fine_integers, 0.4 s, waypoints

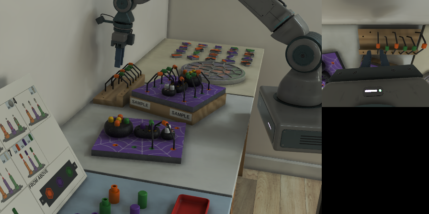R 679 -188 941, 9 -1 -100, -11 -99 0, 24. Base. Camera 465 1450 1419, 3 -93 -36, -100 -5 5
67862,-18843,94140,31282,-1792,1383,2443,0,0,0

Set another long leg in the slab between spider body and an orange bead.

68532,-20211,92340,31157,-3077,1398,2443,6,0,-4
